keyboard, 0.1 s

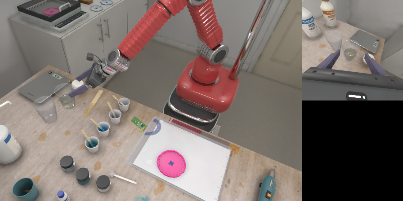R -305 713 738, -77 64 5, 6 0 100, 101. Camera 843, 5 73 68, 100 -7 0

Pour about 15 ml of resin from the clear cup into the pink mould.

> a9 f12 s2
